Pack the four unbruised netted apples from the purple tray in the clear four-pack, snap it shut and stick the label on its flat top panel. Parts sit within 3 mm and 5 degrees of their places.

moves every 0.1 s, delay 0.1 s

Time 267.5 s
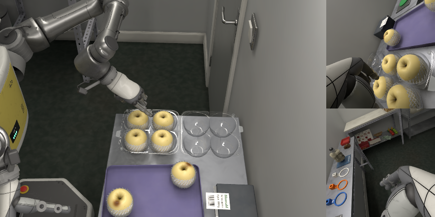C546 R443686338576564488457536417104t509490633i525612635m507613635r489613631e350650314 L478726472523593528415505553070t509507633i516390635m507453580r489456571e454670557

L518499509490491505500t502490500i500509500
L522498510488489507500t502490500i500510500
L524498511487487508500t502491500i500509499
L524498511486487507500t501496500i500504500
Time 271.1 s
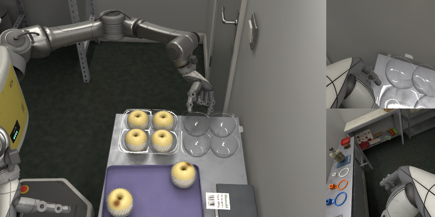C546 R443686338576564488457536417104t509490633i525612635m507613635r489613631e350650314 L534739481491567426416455470043t512490634i516410636m507453580r489456571e451706567

L497478500498503491500t500498500m500500501r500501500
L493472503498503489500t500498500i500498500m500500501r500500501
L489468504498504487500t501496500
L483467504498505485500t501493500
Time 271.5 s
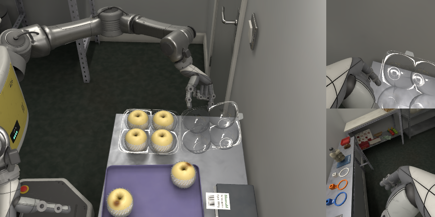C546 R443686338576564488457536417104t509490633i525612635m507613635r489613631e350650314 L532729482497566425409467475040t512487634i516409636m507453581r489457572e447703572

L478471504497506485500t501491500
L473474504497506485500t501492500
L469479504498506486500t501493500
L466485504498507486500t499502500i500505500m500500499r500500499
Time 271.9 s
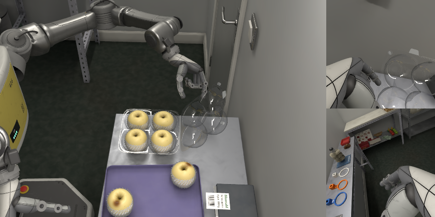C546 R443686338576564489457536417104t509490633i525612635m507613635r489613631e350650314 L523718483505564423402487483031t514478634i516409636m507453581r489457572e439702582

L465490504498507487500t500498499i501510499m500500497r500500497
L464496504499507488500t500494498i501514499m500500496r500500497
L463500503500508489500t500491498i501512499r500500497
L464506503500508489500t500491499i500510499m500500497r500500497
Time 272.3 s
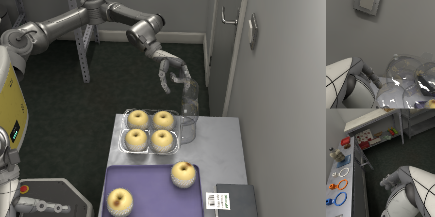C546 R443686338576564489457536417104t509490633i525612635m507613635r489613631e350650314 L508716484509561422400505493020t515473633i517422635m507453577r489456569e428703591

L465510503500508489500t500493499i500508499m500500497r500500497
L467515503500507490500t499506502i499497501m500500504r500500504
L469518502500506490500t499505501i499497501
L474519501500504490500t499506501i499496501m500500502r500500504
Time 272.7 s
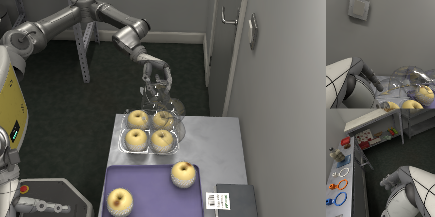C546 R443686338576564489457536417104t509490633i525612635m507613635r489613631e350650314 L495722486511560421402520502019t515473634i517424635m507453579r489457570e417706598

L479519501500502491500m500500502
L483519501499501492500m500500501
L486520501499501493500
L492518503500500495500
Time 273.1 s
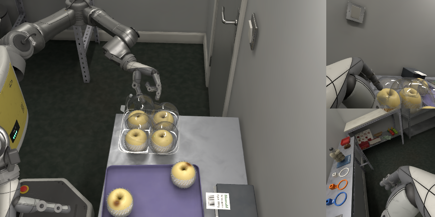C546 R443686338576564489457536417104t509490633i525612635m507613635r489613631e351650314 L488730486517558420405532504021t514475634i516423635m507453580r489457571e410713600

L496516507
L499510512
L500503517
L500490517
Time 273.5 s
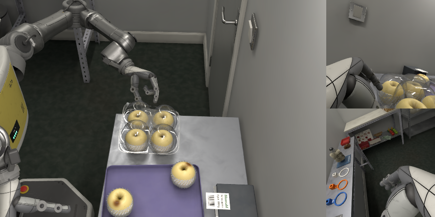C546 R443686338576564488457536417104t509490633i525612635m507613635r489613631e351650314 L488734490518558421406534504021t514475634i516423635m507453580r489457571e405712602

L500479515
L499463508
L499453500
L498458487505499500500
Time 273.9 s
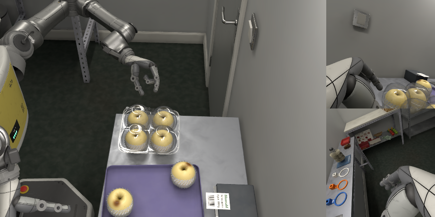C546 R443686338576564488457536417104t509490633i525612635m507613635r489613631e351650314 L488721494518558421406534503021t514475634i516423635m507453580r489457571e404698604

L499471475511497501500e530494489
L499486465515495502500e547503478
L500494459518494502500e560503469
L499499457519494501500e565499461
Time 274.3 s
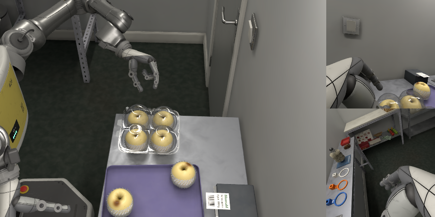C546 R443686338576564488457536417104t509490633i525612635m507613635r489613631e351650314 L488715482521572434405531504021t514475634i516423635m507453580r489457571e420697596

L499500457520494501500
L498500457520494501500
L498502460519494501500
L498507470514495501500
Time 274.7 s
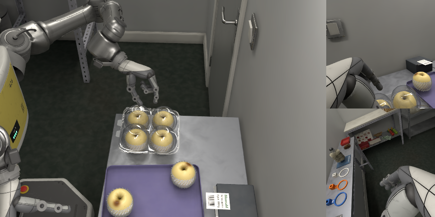C546 R443686338576564488457536417104t509490633i525612635m507613635r489613631e351650314 L488716466524587457404528504021t514475634i516423635m507453580r489457571e446693575

L498512483508497501500
L499509494
L499503500501500500500
hold
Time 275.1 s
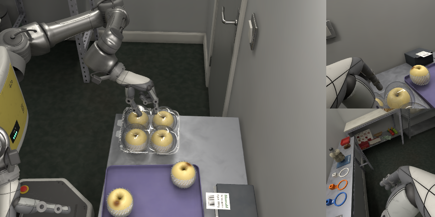C546 R443686338576564488457536417104t509490633i525612635m507613635r489613631e351650314 L488719461524590464404527504021t514475634i516423635m507453580r489457571e452692567

hold
L499506500
L499511501
L499513502
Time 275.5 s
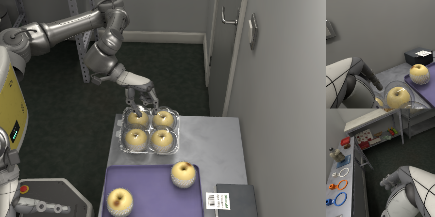C546 R443686338576564488457536417104t509490633i525612635m507613635r489613631e350650314 L488722461524590465404527504021t514475634i516423635m507453580r489457571e452693567

L499510502
L499509501
L499510500t500502501
L500513500
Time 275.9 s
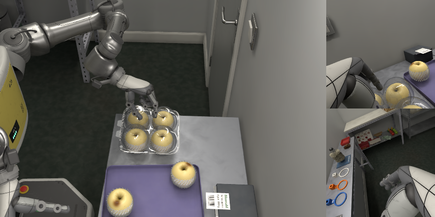C546 R442686338576564488457536417104t509490633i525612635m507613635r489613631e351650314 L487724461524590464404527504017t515472633i516423635m507453580r489457571e451695567

L501515500t499505502
Lt499506502
L502511501t498509502
Lt498511503
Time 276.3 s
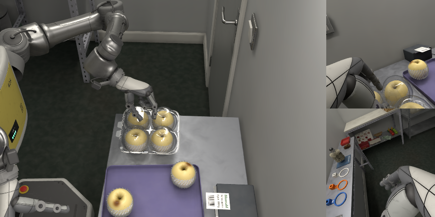C546 R442686338576564488457536417104t509490633i525612635m507613635r489613631e351650314 L487726461524590464404527504015t516469633i516423635m507453580r489457571e451696567

Lt498512503
Lt497514503
L502506500t497515503
L502494500t497516502
L504484495501499498500t497517502
